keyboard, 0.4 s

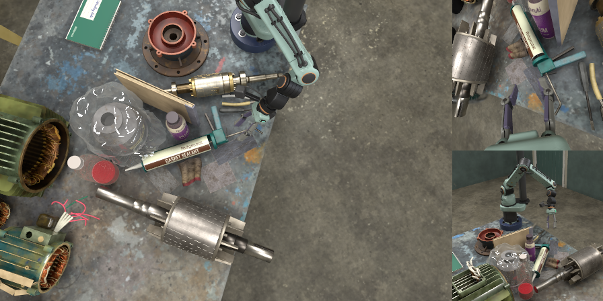R 42 882 225, -54 78 -32, -15 29 95, 36. Camera 1032, 0 98 18, 100 0 0

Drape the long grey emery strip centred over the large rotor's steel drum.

> a3 f42 s8 i9 q7 j4
